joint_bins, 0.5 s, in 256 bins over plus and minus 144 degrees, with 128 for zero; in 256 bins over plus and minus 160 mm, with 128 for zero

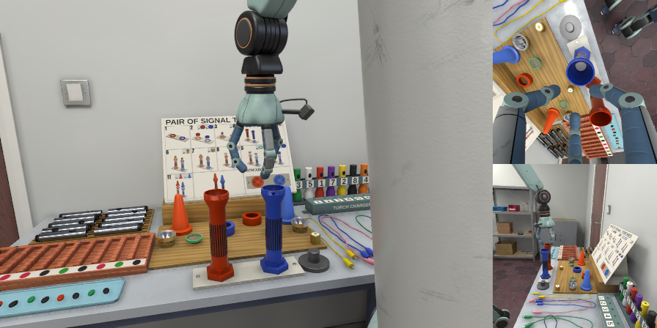R joints -4 12 126 -4 29 -103, 386 18 227, 10 -2 -99, -34 94 -6, 49, tips 0 -32 147, 28 16 147, -28 17 146. Torso joints 272. Base. Camera -134 303 351, 88 -43 -19, -45 -89 -3

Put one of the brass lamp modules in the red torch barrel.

126 144 114 130 130 124 88 128 128 128 128 128 128 128 128 128 128 128 128 128
